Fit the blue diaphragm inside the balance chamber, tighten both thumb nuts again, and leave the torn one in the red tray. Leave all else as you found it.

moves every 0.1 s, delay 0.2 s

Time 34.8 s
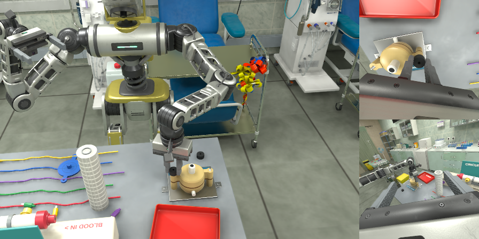C538 R399617484577513438437499422110e344681518 L494697434500600500402500520026e535653493

L500500500500440500500
L500500500500440500500
L500500500500440500500
L500500500500440500500
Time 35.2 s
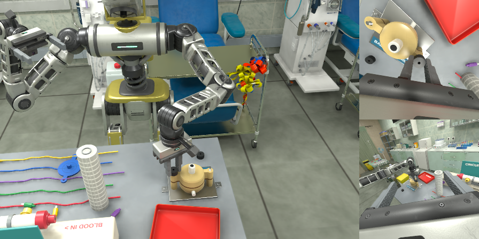C538 R399617484577513438437499422110e344681518 L494697434500600500423500437026e534656493

L500500500500440500500e501500501
L500500500500440500500
L500500500500440500500
L500500500500444500500
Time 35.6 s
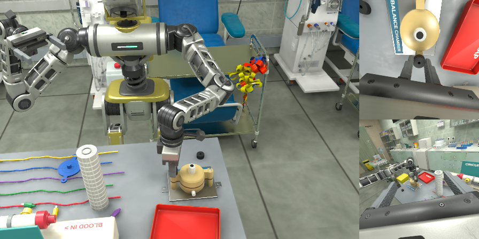C538 R399617484577513438437499422110e344681518 L494697434500600500511500401026e533658493

L500500500500465500500
L500500500500487500500
hold
hold
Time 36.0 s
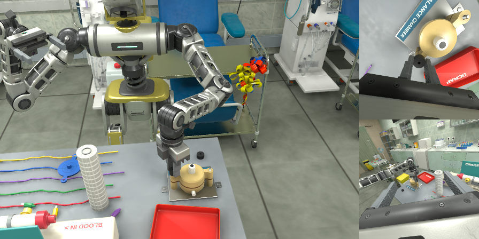C538 R399617484577513438437499422110e344681518 L494697434500600500560500420026e532659493

L500500500500504500513
L500500500500511500500
L500500500500530500500
L500500500500548500500
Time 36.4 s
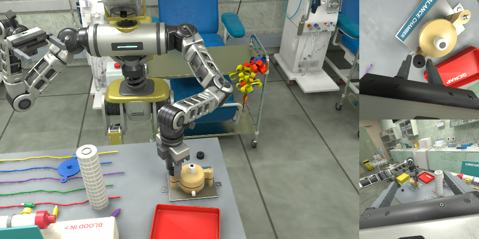C538 R399617484577513438437499422110e344681518 L494697434500600500557500418039e532659493

L500500500500557500500
L500500500500559500500
L500500500500560500500
L500500500500560500500
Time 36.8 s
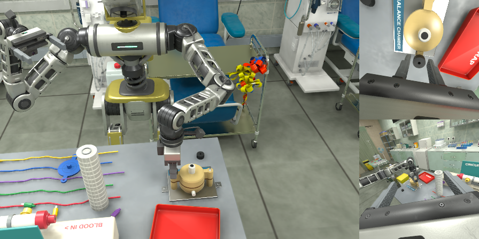C538 R399617484577513438437499422110e344681518 L494697434500600500480500402039e533656493

L500500500500559500500
L500500500500559500500
L500500500500559500500
L500500500500560500500
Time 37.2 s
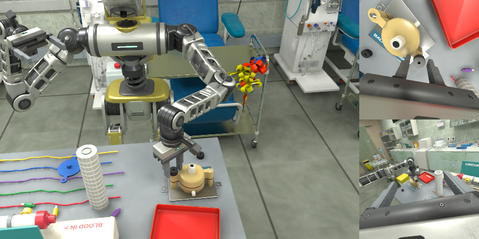C538 R399617484577513438437499422110e344681518 L494697434500600500412500453039e534654493

L500500500500560500500
L500500500500559501500
L500500500500559500500
L500499500500559500500
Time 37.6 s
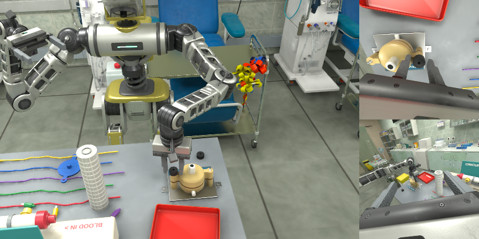C538 R399617484577513438437499422110e344681518 L494697434500600500407500538039e535651493

L500500500500560500500
L500500500500560500500
L500500500500559500500
L500500500500559500500
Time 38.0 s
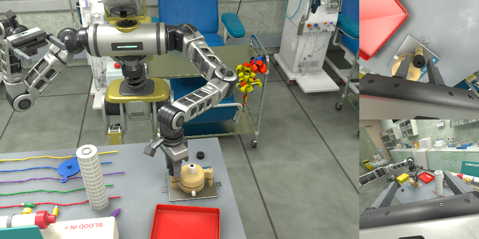C538 R399617484577513438437499422110e344681518 L494697434500600500470500595039e536649493

L501500500500559500500
L500500500500559500500
L500500500500560500500
L500500500500560500500
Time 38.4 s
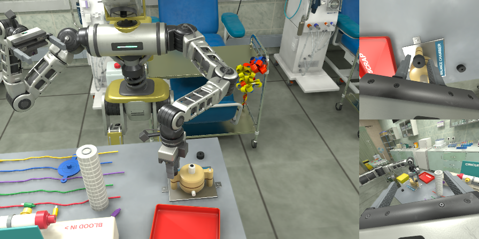C538 R399617484577513438437499422110e344681518 L494697434500600500554500584039e536648493

L500500500500559500500
L500500500500559500500
L500500500500560500500
L500500500500556500461
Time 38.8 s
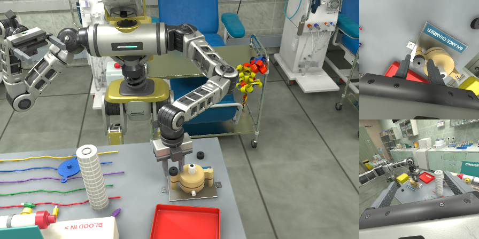C538 R399617484577513438437499422110e344681518 L494697434500600500597500523039e537647493

L500500500500535500500
L500500500500513500500
hold
L500500500500496500500
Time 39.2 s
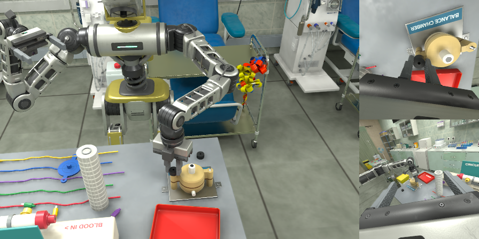C538 R399617484577513438437499422110e344681518 L494697434500600500592500460026e537646493

L500500500500475500500
L500500500500452500500
L500500500500441500500
L500500500500440500500e498505499
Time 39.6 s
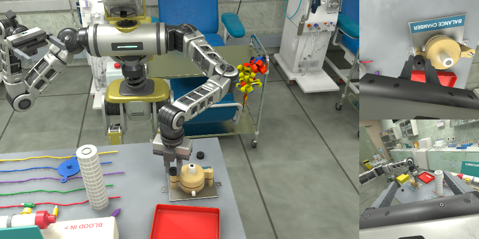C538 R399617484577513438437499422110e344681518 L494697434500600500600500494026e537646493

L500500500500439500500
L500500500500439500500
L500500500500439500500
L500500500500439500500
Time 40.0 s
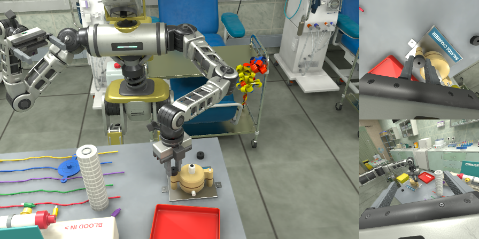C538 R399617484577513438437499422110e344681518 L494697434500600500567500574026e536648493

L500500500500439501500
L500500500500439501500
L500500500500439500500
L500500500500440500500
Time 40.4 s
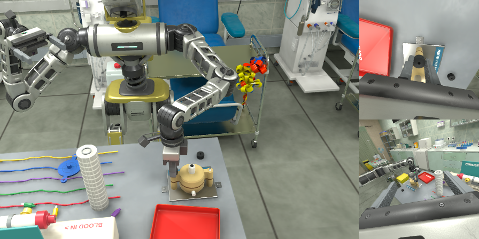C538 R399617484577513438437499422110e344681518 L494697434500600500495500600026e536649493

L500500500500440500500
L500500501500439500500
L500500501500439501500e499508501
L500500501500439501500
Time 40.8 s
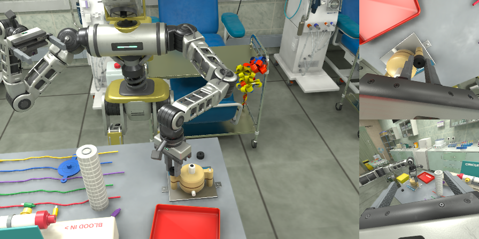C538 R399617484577513438437499422110e344681518 L494697434500600500413500549026e535651493

L500500501500439500500
L500500501500439500500
L500500501500440500500
L500500501500440501500
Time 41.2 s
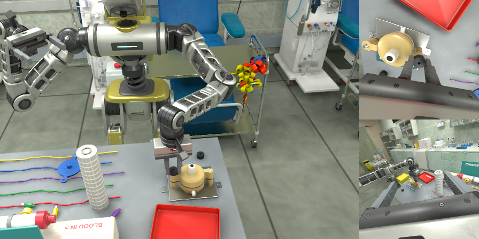C538 R399617484577513438437499422110e344681518 L494696434500600500404500473026e535653493

L500499501500439501500
L500499501500439501500
L500499500500439501500
L500499500500439500500
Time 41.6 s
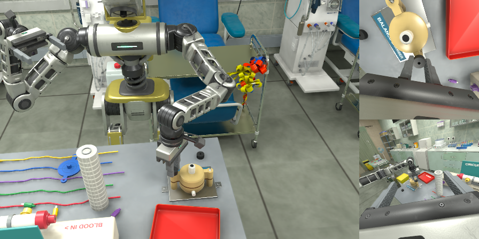C538 R399618484577513438437499422110e344681518 L494696434500600500461500408026e534655493

L500499500500439500500
L500499500500443500500
L500499500500464500500
hold
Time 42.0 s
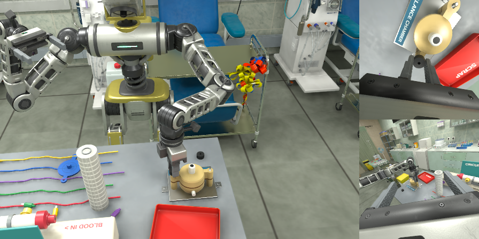C538 R399617484577513438437499422110e344681518 L494696434500600500547500412026e533657493

L500499500500498500500
hold
hold
L500500500500504500513
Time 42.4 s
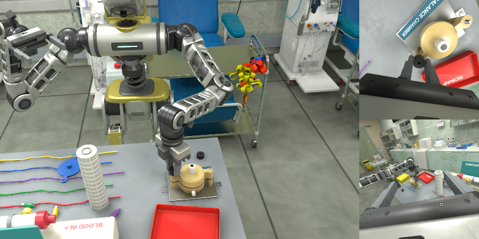C538 R399617484577513438437499422110e344681518 L494696434500600500565500424026e532658493

L500499500500512500500
L500500500500530500500
L500501500500549500500
L500500501500558500500e502498500
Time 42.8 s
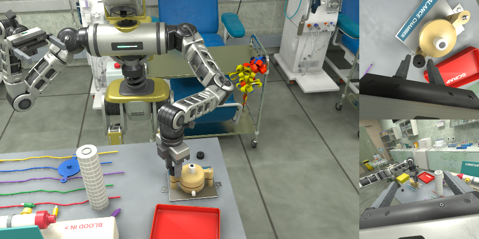C538 R399617484577513438437499422110e344681518 L494696434500600500555500416039e533658493

L500499500500560500500
L500500500500560500500
L500500500500560500500
L500501500500560500500
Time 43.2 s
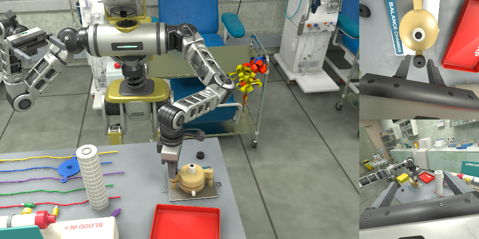C538 R399617484577513438437499422110e344681518 L494696434500600500463500407039e534655493

L500500500500560500500
L500500500500560500500
L500500500500560500500
L500500500500560500500
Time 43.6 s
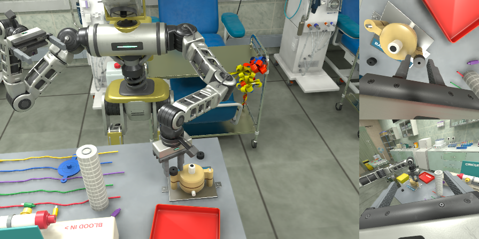C538 R399617484577513438437499422110e344681518 L494696434500600500409500459039e535654493

L500500500500560500500
L500500500500560500500
L500499500500560500500
L500500500500561500500
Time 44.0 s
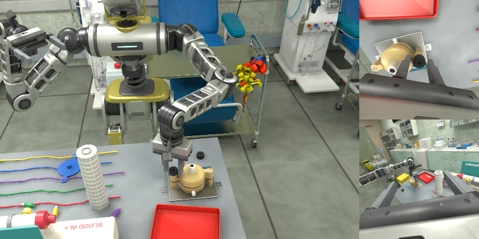C538 R399617484577513438437499422110e344681518 L494696434500600500416500555039e535651493

L500500500500561500500
L500500500500560500500
L500500500500560500500
L500500500500560500500
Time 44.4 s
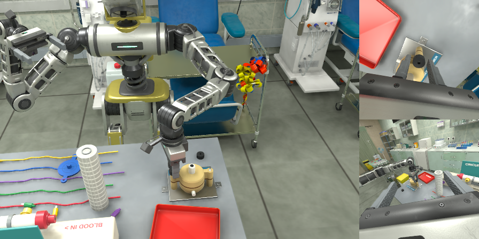C538 R399617484577513438437499422110e344681518 L494696434500600500490500600039e536649493

L500500500500560500500
L500500500500560500500
L500500500500560500500
L500500500500560500500
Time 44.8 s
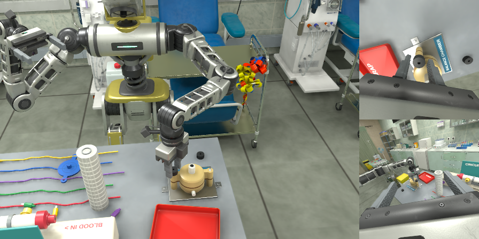C538 R399617484577513438437499422110e344681518 L494696434500600500563500578039e536648493

L500499500500560500500
L500500500500560500500
L500500500500556500461
L500500500500536500500
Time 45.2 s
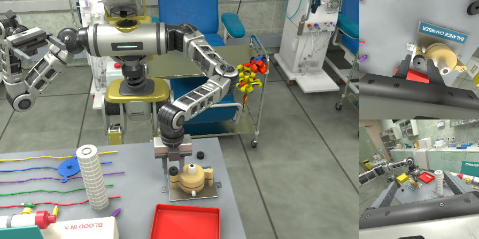C538 R399617484577513438437499422110e344681518 L494696434500600500599500490039e537646493

hold
hold
L500500500500496500500
L500500500500475500500
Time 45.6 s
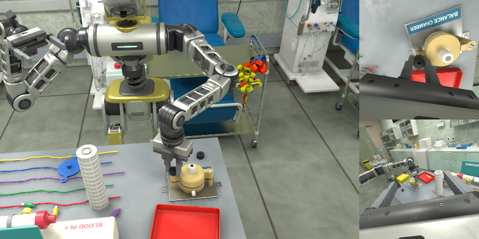C538 R399617484577513438437499422110e344681518 L494696434499600500591500459026e537646493

L500500500500453500500
L500500500500442500500
L500500500500439500500
L500500500500439500500e498505499
